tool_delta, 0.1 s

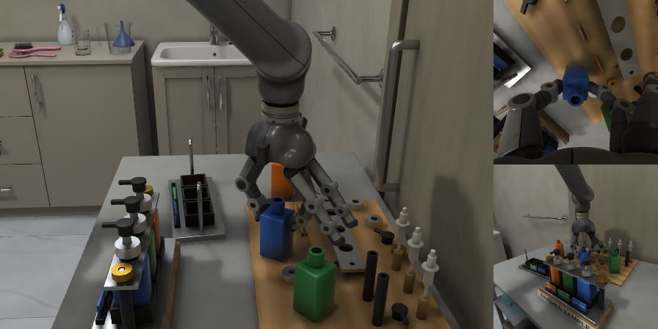R 53 448 763, 0 100 0, 87 0 -50, 39, tips 0 -32 175, 30 119 161, 0 30 178, -30 119 162. Camera 537, 0 42 91, 100 0 0

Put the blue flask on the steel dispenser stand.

R500496486500500498485t500541481i500492506m500442465r500492506
